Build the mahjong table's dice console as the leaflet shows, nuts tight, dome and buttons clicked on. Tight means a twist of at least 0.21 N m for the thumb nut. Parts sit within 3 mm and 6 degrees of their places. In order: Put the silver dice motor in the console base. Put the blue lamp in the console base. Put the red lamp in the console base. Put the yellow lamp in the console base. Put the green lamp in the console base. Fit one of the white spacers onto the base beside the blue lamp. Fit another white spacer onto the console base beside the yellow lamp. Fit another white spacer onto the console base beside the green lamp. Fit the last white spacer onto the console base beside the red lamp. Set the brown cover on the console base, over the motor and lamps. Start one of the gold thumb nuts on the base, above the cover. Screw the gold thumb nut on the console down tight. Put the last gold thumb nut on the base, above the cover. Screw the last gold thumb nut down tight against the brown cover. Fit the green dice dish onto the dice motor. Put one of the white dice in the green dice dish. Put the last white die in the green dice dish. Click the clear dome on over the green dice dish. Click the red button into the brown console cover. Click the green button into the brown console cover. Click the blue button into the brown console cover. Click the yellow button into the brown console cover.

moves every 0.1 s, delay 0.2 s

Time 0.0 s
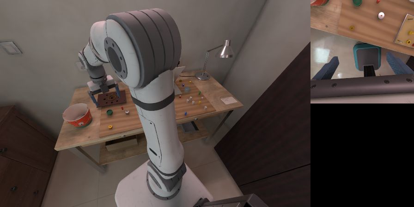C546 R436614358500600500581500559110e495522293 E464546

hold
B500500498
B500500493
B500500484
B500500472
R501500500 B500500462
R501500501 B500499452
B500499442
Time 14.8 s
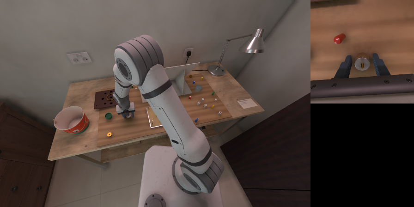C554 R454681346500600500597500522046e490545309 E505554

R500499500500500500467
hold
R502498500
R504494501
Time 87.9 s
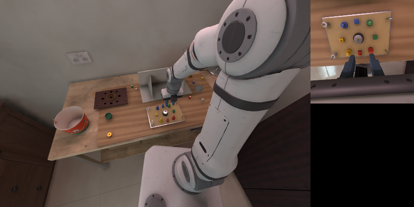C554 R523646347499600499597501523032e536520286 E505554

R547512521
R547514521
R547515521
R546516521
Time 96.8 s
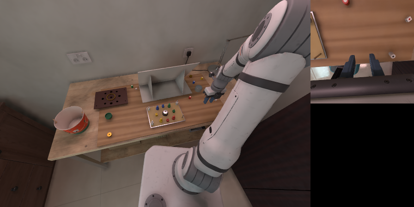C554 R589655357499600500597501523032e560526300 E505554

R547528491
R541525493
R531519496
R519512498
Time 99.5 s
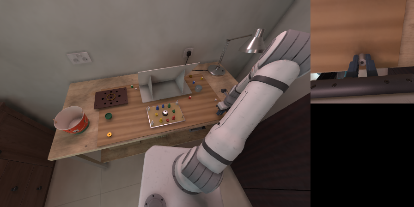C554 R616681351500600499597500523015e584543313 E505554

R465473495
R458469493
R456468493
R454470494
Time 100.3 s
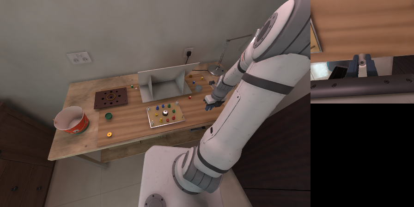C554 R584659347501600500597499523015e561526298 E505554

R446507493
R448512493
R453515494
R465514496
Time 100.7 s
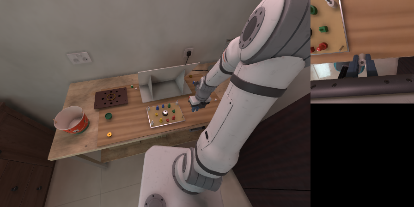C554 R561659344501600500597499523015e550522294 E505554

R479511498
R491508499
R498506500
hold
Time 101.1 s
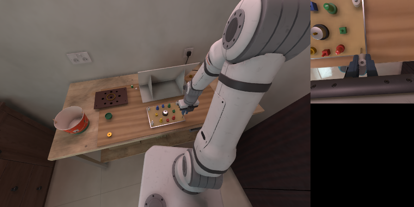C554 R548664343500600500597500523015e544523298 E505554

hold
R500500500
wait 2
R500502500
R500504500
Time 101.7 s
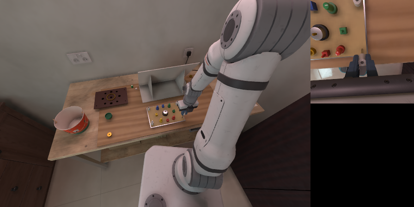C554 R548666343500600499597500523015e544524299 E505554

R500505500
R500508500
R500517499
R500526500
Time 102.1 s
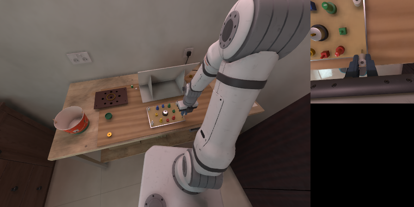C554 R548667343500600500597500523015e544525301 E505554

R500524500
R500516500
R500507500
hold
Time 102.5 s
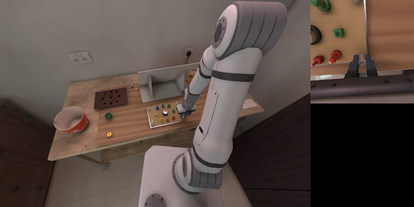C554 R548676342500600499597500523015e545530310 E505554

hold
R500501500500500500512
hold
hold
hold
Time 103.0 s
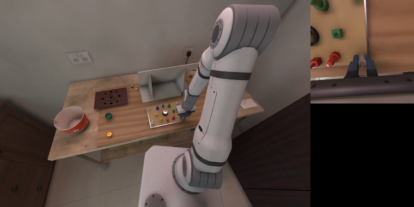C554 R548678343500600500597500523015e545531312 E505554

R500491500
R500476500
R500474499
R500486499
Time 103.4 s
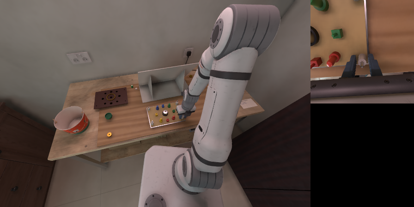C554 R548677342500600499597500523027e545530311 E505554

hold
hold
hold
R489490502500500500540
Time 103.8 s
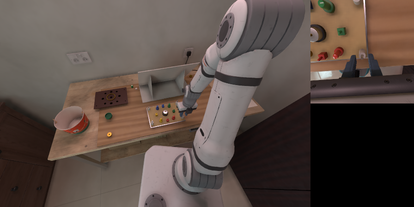C554 R548670342500600500597500523027e544526304 E505554

R477482506500500500540
R463481510500500500540
R454485513500500500540
R449490515500500500539
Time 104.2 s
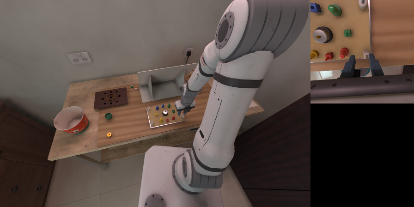C554 R543666344500600500597500523035e541525300 E505554

R448493515
R447495515
R447496515
R448498516
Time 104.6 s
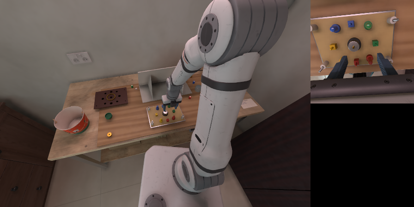C554 R522661350501600500597499523071e532525300 E505554

R448500516
R448501517
R448502518
R449504519
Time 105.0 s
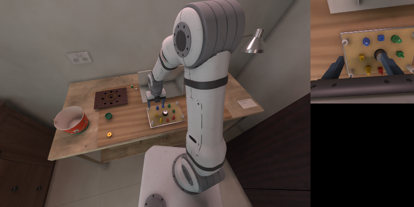C554 R499660357501600500597499523083e521528304 E505554

R450506520
R450508521
R451509521
R451509521
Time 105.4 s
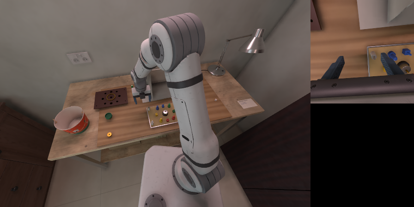C554 R477662365501600499597499522083e510535310 E505554

R450507520
R449505518
R449504517
R449503517
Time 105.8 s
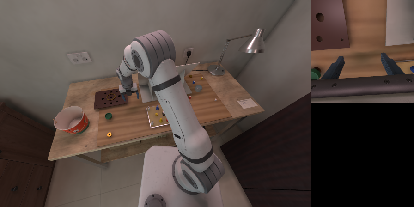C554 R455665374501600499597499522083e497546317 E505554

R449501517
R448500515
R450500514
R460500512
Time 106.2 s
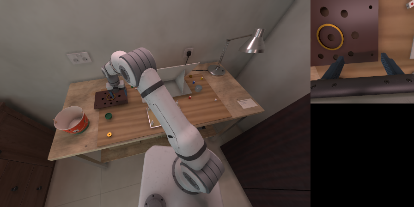C554 R433667382501600499597499523083e485560322 E505554

R471500509
R485499505
hold
hold
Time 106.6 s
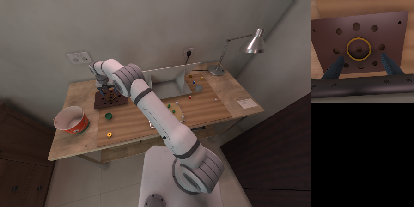C554 R415667387501600499597499522083e476576325 E505554

hold
R500511500
R501521501
R501525501500501501500
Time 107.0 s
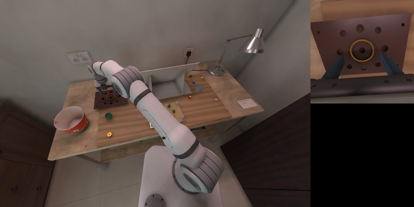C554 R414667387501600500597499522083e475577325 E505554

R500521501
R500512500
hold
R500500500
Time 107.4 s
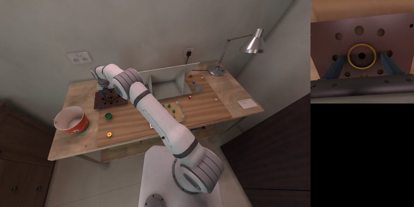C554 R414676388500600500598500522083e474581326 E505554

hold
R500500500500500500460
R500499500500500500460
R500499500500499500460
R500500500500499500460
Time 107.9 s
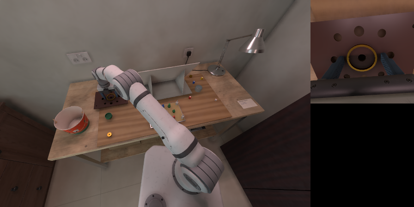C554 R414678388500600500598500522083e474582326 E505554

R500500500500500500460
R500500500500500500490
R500499500500500500490
R500492500500500500490
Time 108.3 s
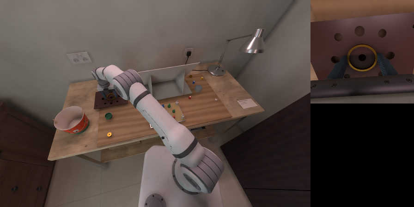C554 R414677388500600500597500522067e474582326 E505554

R500485499
R502485498
R505489494
R513490488
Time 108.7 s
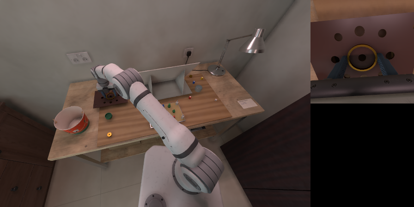C554 R414674388500600500597500522067e474580326 E505554

R521488480
R527487475
R530487473
R533488473
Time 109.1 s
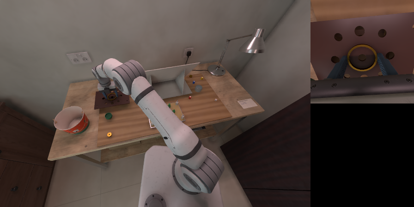C554 R421669381499600500597501522067e478570323 E505554

R534487473
R534487474
R534488476
R536488478
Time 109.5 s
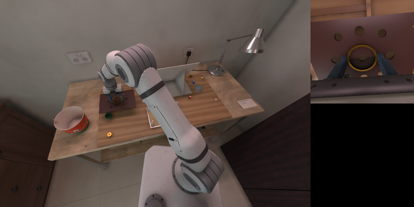C554 R435664369499600500597501522067e486553315 E505554

R538488480
R539488483
R540489486
R541491489
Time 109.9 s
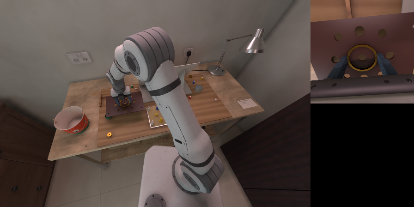C554 R449660361499600500597501522067e496540308 E505554

R543493492
R543496494
R543498495
R543500496
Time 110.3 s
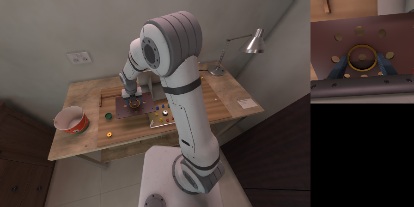C554 R469656356499600500597501522067e507532303 E505554

R544501496
R544503496
R543504496
R543505497
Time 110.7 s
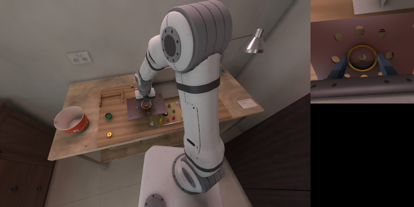C554 R488656354499600500597501522067e517528300 E505554

R542506496
R540507496
R537506497
R529505498
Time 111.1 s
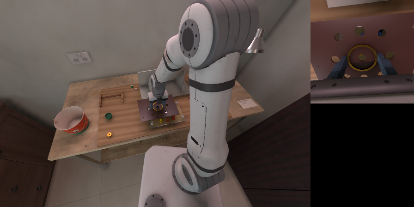C554 R507659352499600499597501522067e525526300 E505554

R520504498
R510505499
R504506499
R501504500
